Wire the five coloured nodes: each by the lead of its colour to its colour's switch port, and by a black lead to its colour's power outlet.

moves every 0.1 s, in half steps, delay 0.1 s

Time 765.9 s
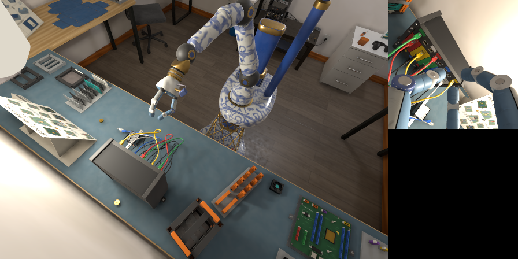C558 R473641353456554429412458522026t500479647i518511646m482510647e557594454

B499489500
B498477500
B497466500
B496461500
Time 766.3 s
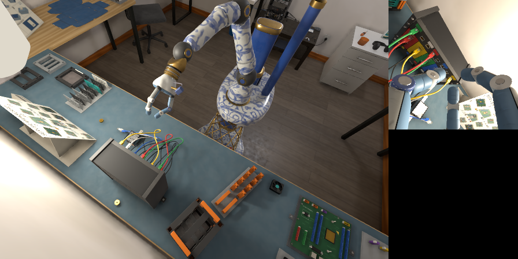C558 R465641357456554429412458522026t500479647i518511646m482510647e550594459

B496459500
R500500500 B497463500
B497471500
B498483500
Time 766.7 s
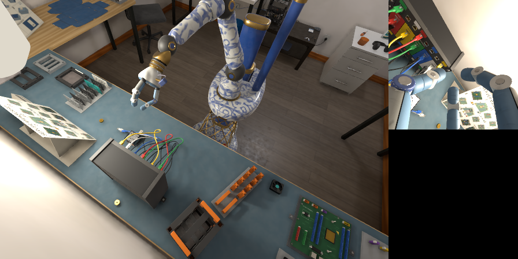C558 R452642366456554429412458522026t500479647i518511646m482510647e537594467

R504498500499500502500
hold
hold
hold
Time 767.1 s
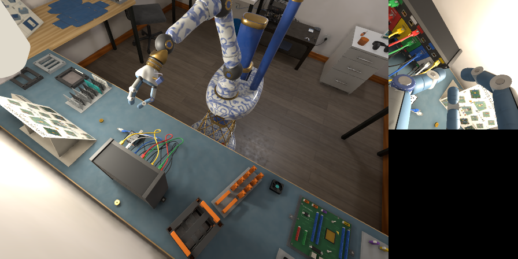C558 R451641366455554428412457523026t500479647i518511646m482510647e536594468

hold
R501500498
hold
hold
R500500500
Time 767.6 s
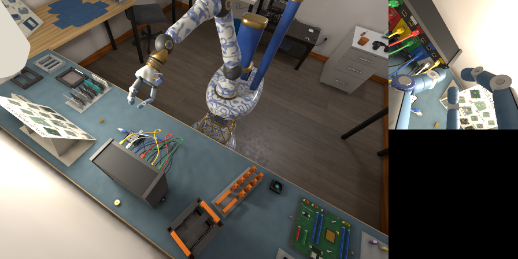C558 R451641366455554428412457523026t500479647i518511646m482510647e536594468

R500506500e500508500
R500520500e500522500
R500536500e500536500
R500548500e497544501
R500554500e496546502
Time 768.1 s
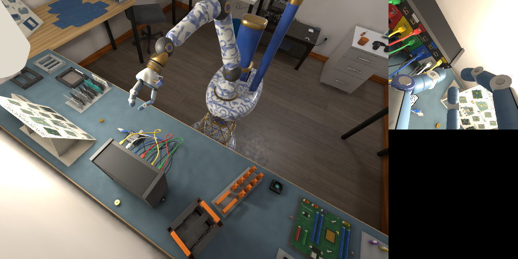C558 R451647366456554428412457523026t500479647i518511646m482510647e535601468

R500550500e497544501
R500544500e500542500
R500540500e501542498
R500540500e500542500
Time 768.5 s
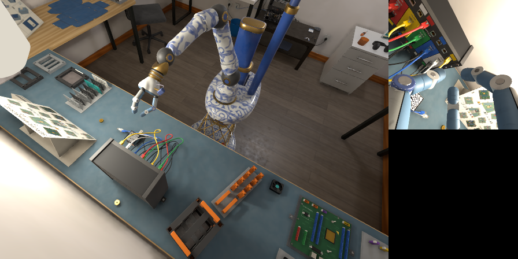C558 R451658366455554428412457523026t500479647i518511646m482510647e535610468

R500540500e500542500
R500538500e503540499
R500528500e506540499
R500514500e506526499
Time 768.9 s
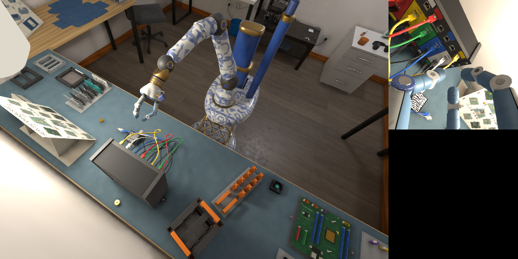C558 R451666366456554428412457523026t500479647i518511646m482510647e535619468

hold
hold
hold
hold
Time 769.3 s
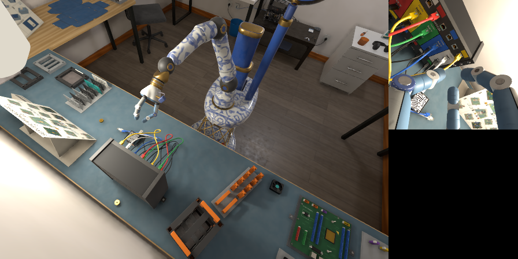C558 R451667366455554428412457523026t500479647i518511646m482510647e536620468

R503492511501504498500
R503482523504510498500
R493476531509524494500
R477478530513538489500
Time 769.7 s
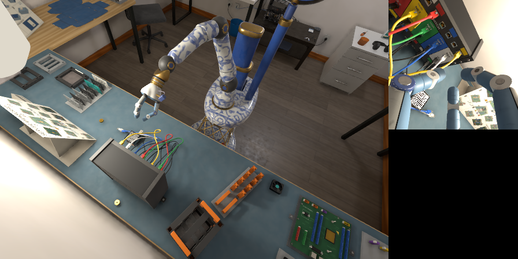C558 R451664370452556432413458527026t500479647i518511646m482510647e542617464

R466486529516550486500
R457498528516556482500
R451518526514558481500
R447542526513562480500e439520462
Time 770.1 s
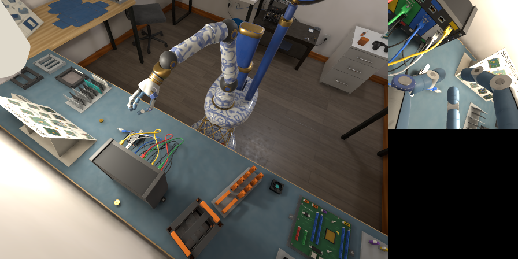C558 R443663377440568458423464552026t500479647i518511646m482510647e543617453

R445566525513560480500
R442586526510560480500
R445608520507554481500
R449620518504548482500
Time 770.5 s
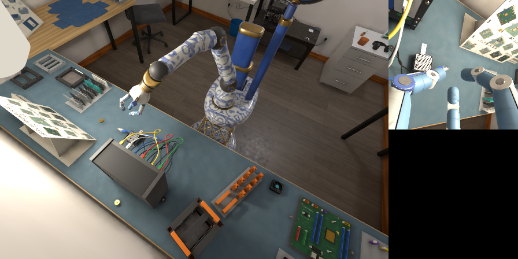C558 R432677383439578489446469578026t500479647i518511646m482510647e528624444

R452626517502538485500
R456624515502528489500e437556469
R462616512500520493500e445552478
R466608510499514494500e453548481
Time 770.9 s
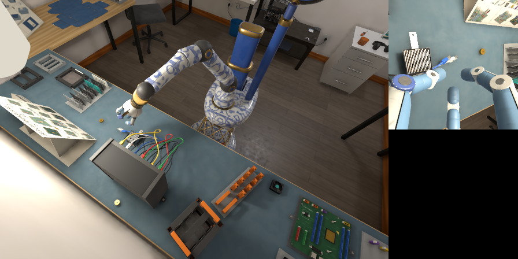C558 R422702387447584504464473589026t500479647i518511646m482510647e514636437

R474588505499508497500e466538484
R481570505e472530488
R485552502
R490536501
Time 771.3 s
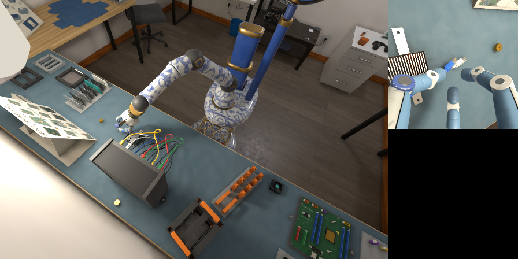C558 R417718388449585507469474591026t500479647i518511646m482510647e509641434

R496516500
R499504502
hold
hold
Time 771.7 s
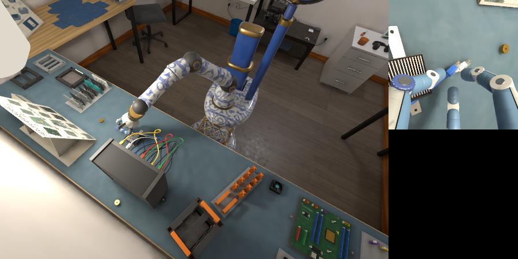C558 R416723389448585507468474591026t500479647i518511646m482510647e507643433

R500502504492502502500
R498504508483504504500
R495504511475504506500
R494508513470504507500
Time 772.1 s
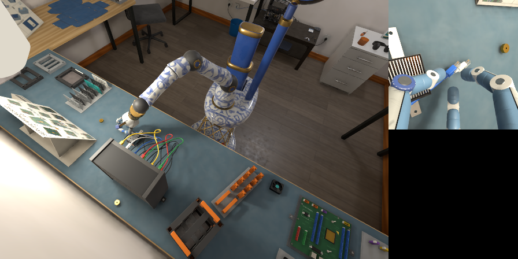C558 R415724389447585501471480594026t500479647i518511646m482510647e508641437

R493510515465504507500
R493510515465504507500
R493512515465506507500
R493514512465504507500
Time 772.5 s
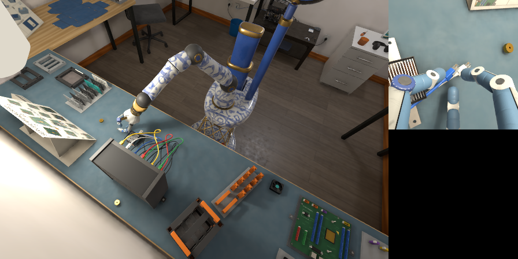C558 R414726392442580483474502597026t500479647i518511646m482510647e509638443

R492518509470504507500
R492520505475504506500
R495520497483502504500
R496516495
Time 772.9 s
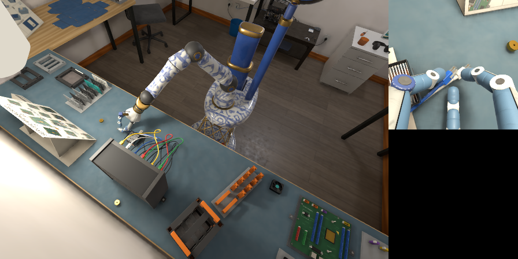C558 R412729393438572470476519595026t500479647i518511646m482510647e509638444

R499508494
hold
R500500500
hold
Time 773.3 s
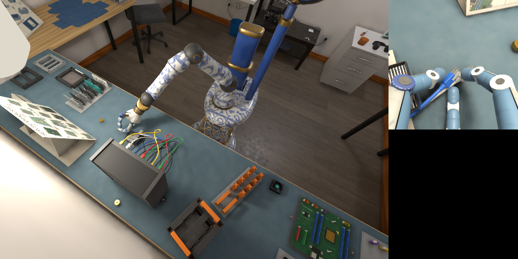C558 R412732392437571468476522595026t500479647i518511646m482510647e508639443

Rt500502500i498499500m501499500
R500502500t500504499i496498499m505497498
R501504498t500503500i499499500m503499500
Rt500505500i496498500m504498500
Rt500505500m504498500
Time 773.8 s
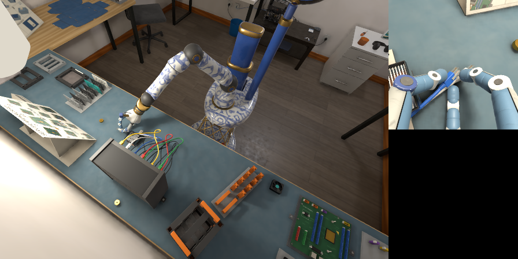C558 R412732392437571468476522595020t500482647i516509646m485509647e508639442

Ri496498500
Rt500503499i498498499m503497498
Rt500506497i494496497m508494496
Rt500509496i492495495m511493494
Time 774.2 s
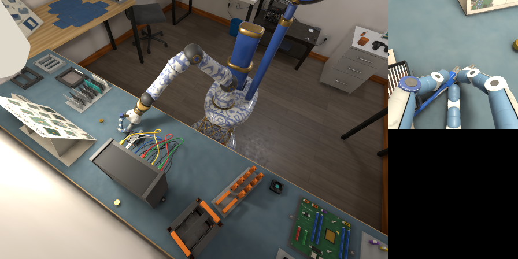C558 R412732392437571468476522595014t500485647i512507646m487509647e508639442

Ri493496496m511493494
hold
hold
Rt500506497i498499499m508492495
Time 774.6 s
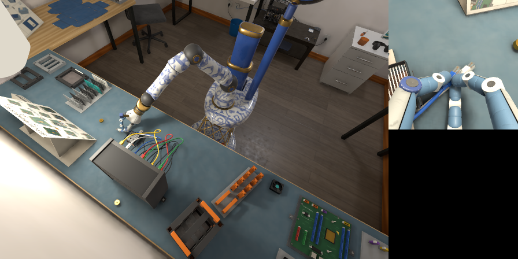C558 R412732392437571468476522595003t500489645i505503642m492509645e508639442

hold
Rm507492495
Ri499499500
Rt500502499i502501501m504494497
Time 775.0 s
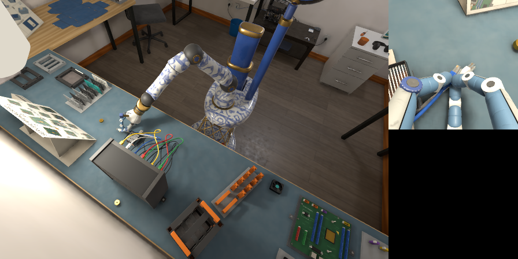C558 R412732392437571468476522595003t500489645i505503642m492508646e508639442

Rt500496500i508505503m497498499
Rt500491501i512507504m492502500
Rt500491501i511506504m491503501
hold
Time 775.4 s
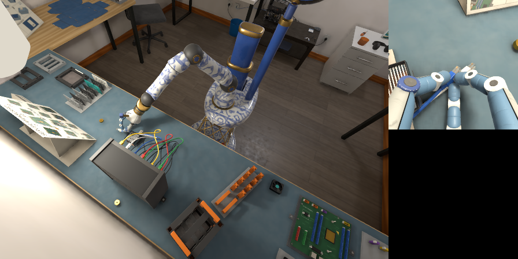C558 R412732392437571468476522595016t500483646i513508645m487508645e508639442

hold
R502502501493502503500
R502502501490504505500
R502500501489506507500
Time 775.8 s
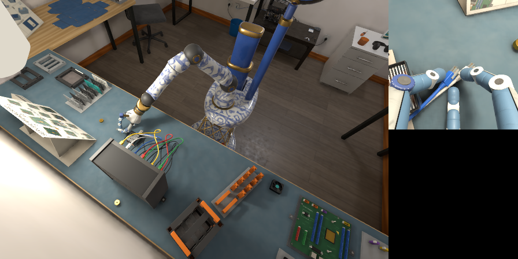C558 R412732392436569466477524594026t500479646i518510647m482511647e509639440

R501498503489506510500
R500498500493504507500
R498500499m499499500
hold
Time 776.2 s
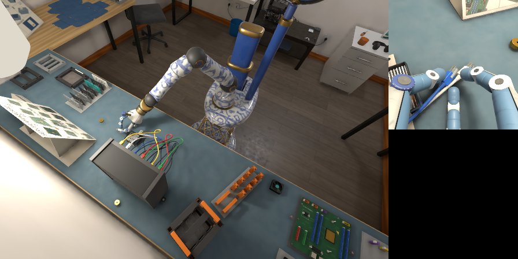C558 R412732392432564464478529593026t500479646i518510647m482510646e512638434

R500502500
hold
Rm499501501
Rt500501500i499500500m500501501
R499502497504496498500
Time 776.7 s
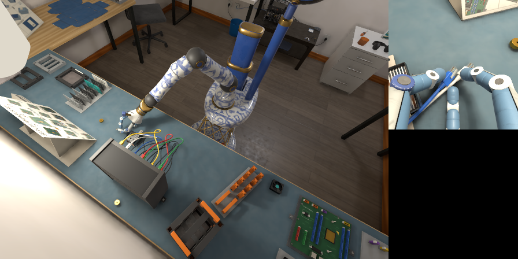C558 R412732392432564464478529593025t500479646i518510647m483509646e512638434

R499502494510490495500
R498502496513488494500
R497502498513488494500t500501500m499500500
R496504495514488492500
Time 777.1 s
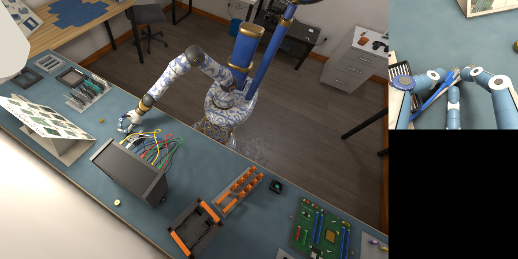C558 R412733391436569465473523594023t500480646i517510647m484510647e508639442

R497504493515486491500
R499502494510490492500
hold
R501500498500498500500
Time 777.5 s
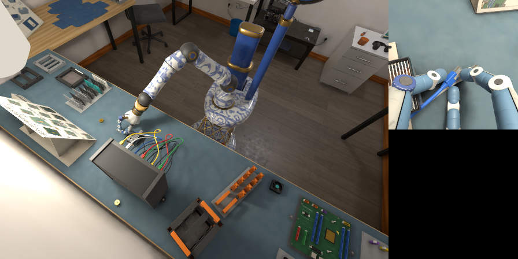C558 R412734390443575467468516593023t500481646i517510647m484510646e503643450

R500500500
Rm499500501
hold
hold
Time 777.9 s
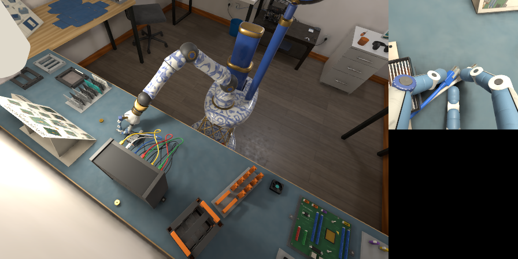C558 R412734390443575467467516593023t500481646i517510647m484510647e503643451

R498504496502496497500
R496504495502492492500
R495504497504490490500m499500500
R497502498504490490500m498500500e474534538
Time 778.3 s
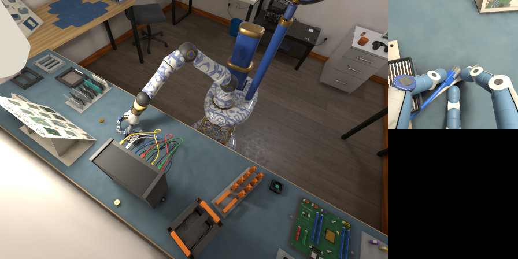C558 R412734390447578466464516592022t500481646i517510647m485509646e500647455

R497502498501492494500
Rm497500501
hold
R500502500
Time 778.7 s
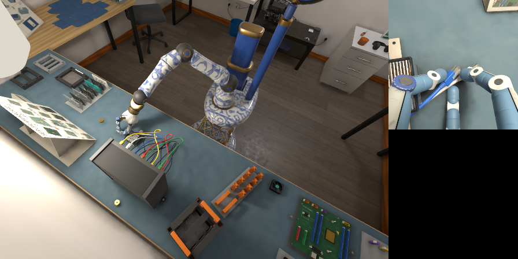C558 R411734390451580465461516591022t500481646i517510647m484509646e498650459

Rm497501501
R498502499501500498500
R499502497504496493500m497501502
R498502496506490490500
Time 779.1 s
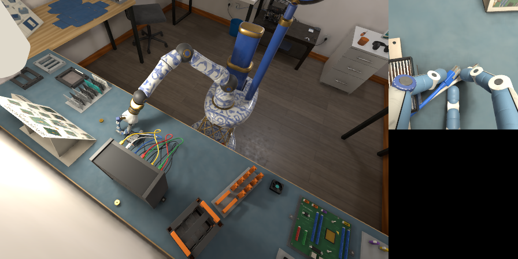C558 R411734389452581465461516591022t500481646i517510647m484509646e497651460

R498502496507488488500m496501502
R498502496507488488500
R496502495507488488500
R498502496506490490500m495501502
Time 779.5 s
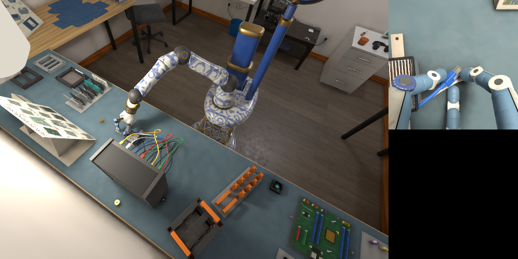C558 R411735389462586466455515588022t500481646i517510647m484509647e493657460

R499502497504494493500
Rm496502501
hold
Rt500503500i496498500m502498501
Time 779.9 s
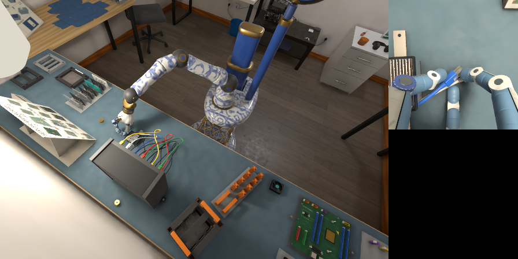C558 R411735389467589467452514587022t500481646i517510647m484510646e492659459

Rt500505500i496497500m503498500
Ri495497500m504497500
Rt500502500i497498499m503498499
Rt500506497i492496496m508494496
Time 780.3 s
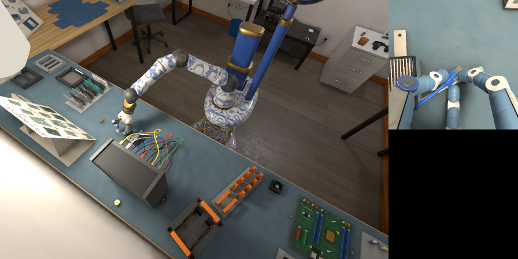C558 R411735389467589467452514587017t500484647i514507647m486509647e492659459

Rt500507497i492496496m509494496
hold
hold
hold
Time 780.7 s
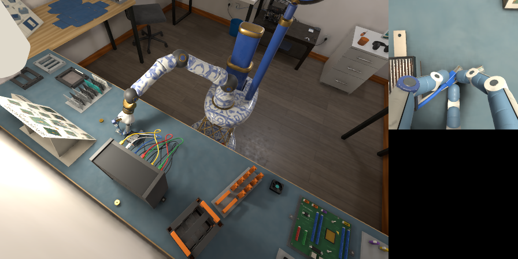C558 R411735389467589467452514587013t500485646i512506646m487508647e492659459

hold
R501496498
R500490500
R500482500
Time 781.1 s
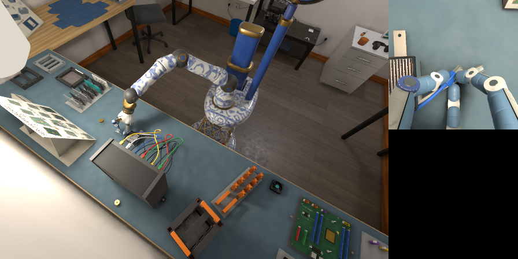C558 R411734389467589467452514587012t500485646i510505645m488509647e492659459

R500478504t500506497i494497497m509493495
R498480508t500507497i493496497
R496484510t500508497i492496496m511492494
R499490506t500509496i491495495m512492493
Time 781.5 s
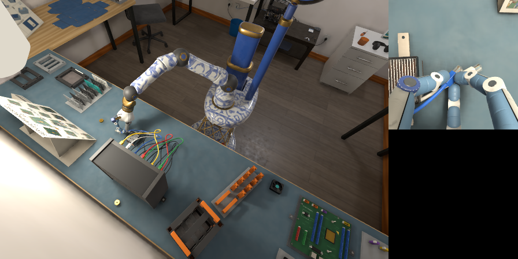C558 R411731389467589467452514587011t500485646i509505645m488508647e493657460

hold
hold
hold
Ri497498498m507493495
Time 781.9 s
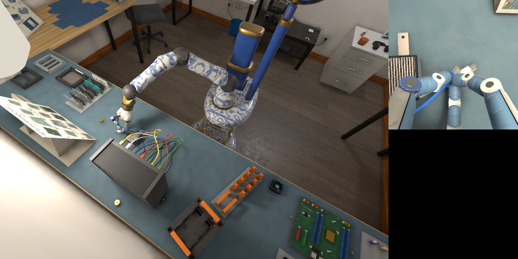C558 R411730390467589467452514587003t500488645i505503643m492507646e493657460

Rt500505498i498498499m507494496
Ri498499499m506494496
hold
Rt500504498i499499499m505494496
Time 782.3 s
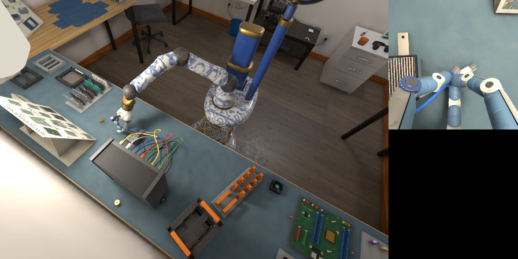C558 R411730390467589467452514587003t500488645i504503643m492507646e493657460

Ri500499500m505495497
Rt500503498i501500500m504495497
Rt500503499
R501500503
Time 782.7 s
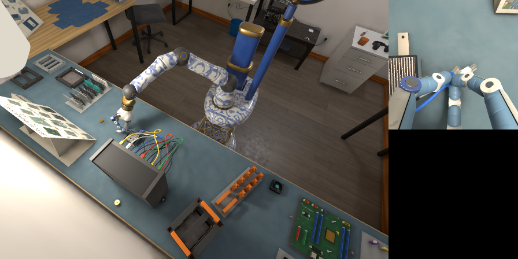C558 R411730390467589467452514587004t500488645i505503643m491507646e493657460

R505500508500502500500t500504499i499499500m505495497
R509498515500506500500t500504498
R514498523500512500500
R518498528500514500500t500503499i500500501m504495498
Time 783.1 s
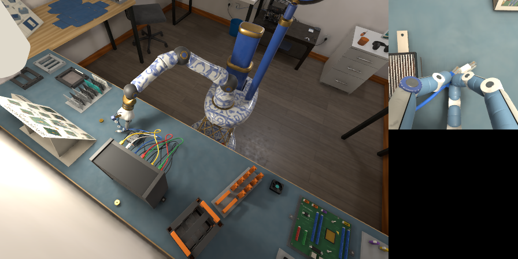C558 R412729392466589468455514588004t500488646i505503643m491507646e495654462

R521500531500514500500t500502499i501500501m503496498
R522500537500516500500i502501501m502496498e522470521
R522500537499518497500t500502499
R523502535499518497500m502497498
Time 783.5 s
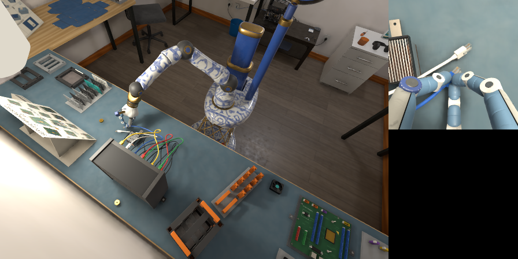C558 R416730400462588472465514593005t500488646i506503644m491507646e500647466

R525504536501518498500t500501500i502501501
R525504536502518501500
R523504535500518500500i501500500
R521508534500516500500
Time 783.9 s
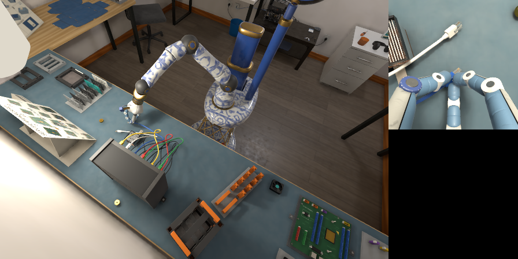C558 R421730407459588477478515596006t500488646i508504645m490507646e506640466

R520510533501516498500
R518510528501514498500i500501501m502498499
R515512521501512498500
R511514516500508500500e506494499
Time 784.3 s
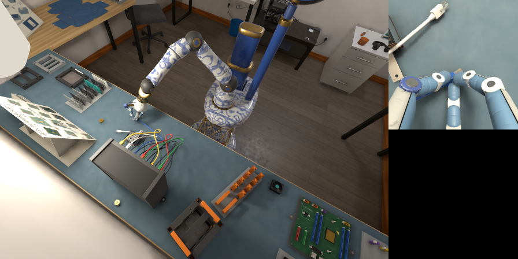C558 R425733414457588482489515598007t500488646i508505645m490507646e510636465

R505514510500506500500i501500500
R501512506t500501500m502498499
Ri501501501m501499499
R500508500t500501500i500501501
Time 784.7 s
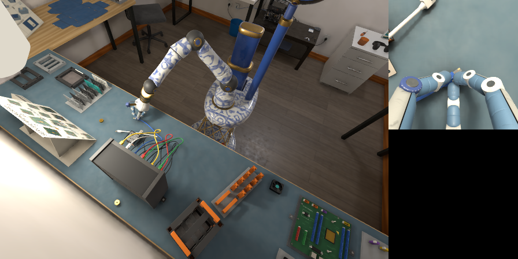C558 R427734416456588483492515599006t500487646i508504645m490506646e510635465

Rt500501500m499500500
Rt500500499i500501500
Rt500499499i501502500m498501500
Rt500498499i502503500m498502500
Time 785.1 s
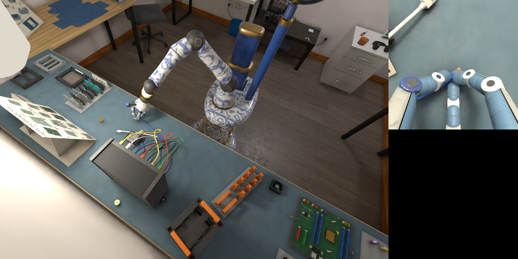C558 R427734416456588483492515599007t500486646i509503644m490506646e510635465

Rt500498500i503504501m497502500
Rt500494500i508507502m494504500
Rt500493500i510508503
Rt500493501i508507503
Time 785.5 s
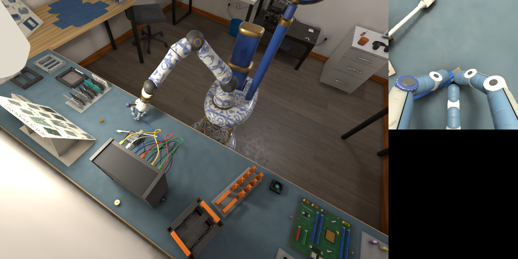C558 R426735416456588483493515599018t500482646i513507645m486509646e510636465

Ri503502501m496502501
R500500500t500500501m495502502
R500496500t500502500
R500494500m494502503
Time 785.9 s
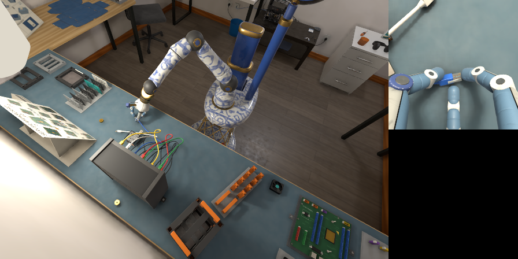C558 R426735416456588483492515599025t500477647i518511647m485509645e510636465

R500494500
Rt500501500m496502502
hold
hold
